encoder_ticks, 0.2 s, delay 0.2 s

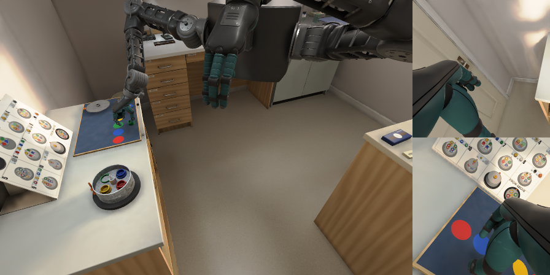R joints 48 109 -87 137 24 -57 105, 325 -493 940, 1 -1 -100, 72 -69 2, 25, tips 15 19 124, 15 75 126, 6 43 74, -10 40 66. L joints 113 34 -78 102 80 -96 66, 520 81 1338, 0 0 -100, -100 0 0, 96, tips 15 12 123, 21 -106 124, 4 -106 125, -13 -107 122. Torso joints 414. Base. Camera 872 220 1537, -66 -34 -67, -42 91 -4
2597,3287,1059,3601,2323,1404,3240,25,15,19,124,15,75,126,6,43,74,-10,40,66,3334,2434,1161,3209,2953,953,2803,96,15,12,123,21,-106,124,4,-106,125,-13,-107,122,414,0,0,2048

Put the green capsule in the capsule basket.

2585,3419,929,3564,2145,1671,3223,26,15,19,124,15,74,126,6,43,74,-10,40,66,3335,2434,1161,3207,2953,952,2801,96,15,12,123,21,-106,124,4,-106,125,-13,-107,122,414,0,0,2048
